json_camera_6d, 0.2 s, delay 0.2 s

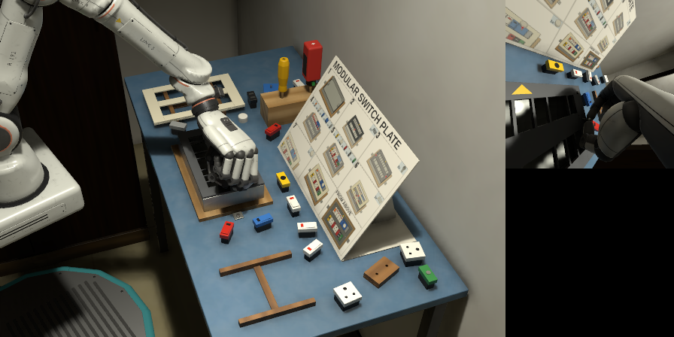R -57 53 1562, -14 94 32, 85 28 -44, 0, tips 24 51 154, 26 76 156, 9 61 101, -14 57 90, -30 56 81. Base. Camera 1155, -1 -74 -67
{"arm": {"position": [-0.057, 0.053, 1.562], "rotation": [0.504, -0.208, 0.838, 0.852, 0.277, -0.444], "gripper": 0.000, "thumb": [0.024, 0.051, 0.154], "index": [0.026, 0.076, 0.156], "middle": [0.009, 0.061, 0.101], "ring": [-0.014, 0.057, 0.090], "little": [-0.030, 0.056, 0.081]}, "base": [0.000, 0.000, 0.000]}

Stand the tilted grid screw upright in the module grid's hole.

{"arm": {"position": [-0.056, 0.052, 1.561], "rotation": [0.474, -0.131, 0.871, 0.857, 0.293, -0.423], "gripper": 0.000, "thumb": [0.025, 0.055, 0.154], "index": [0.027, 0.073, 0.156], "middle": [0.009, 0.063, 0.095], "ring": [-0.015, 0.058, 0.084], "little": [-0.030, 0.058, 0.077]}, "base": [0.000, 0.000, 0.000]}
